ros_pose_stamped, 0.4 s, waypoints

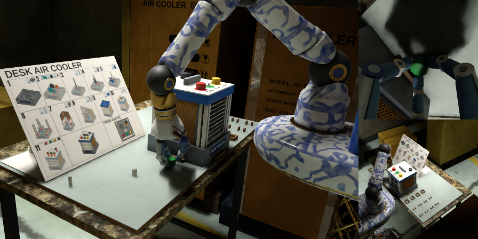R 402 276 33, 0 -28 -96, 86 49 -14, 25, tips 0 -19 147, 19 11 147, -17 10 147. Base. Camera -36 998 437, 48 -82 -32, -85 -52 6
pose: {position: {x: 0.4021, y: 0.2758, z: 0.0331}, orientation: {x: 0.489, y: 0.861, z: -0.123, w: 0.071}}
gripper: {position: 0.0246}
thumb: {thumb_x: 0.0000, thumb_y: -0.0192, thumb_z: 0.1468}
index: {index_x: 0.0191, index_y: 0.0110, index_z: 0.1467}
middle: {middle_x: -0.0170, middle_y: 0.0098, middle_z: 0.1466}
base: {forward: 0.0000, left: 0.0000, turn_left: 0.000}

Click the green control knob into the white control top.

pose: {position: {x: 0.4022, y: 0.2760, z: 0.0559}, orientation: {x: 0.489, y: 0.861, z: -0.123, w: 0.070}}
gripper: {position: 0.0082}
thumb: {thumb_x: 0.0000, thumb_y: -0.0096, thumb_z: 0.1429}
index: {index_x: 0.0084, index_y: 0.0052, index_z: 0.1418}
middle: {middle_x: -0.0089, middle_y: 0.0048, middle_z: 0.1420}
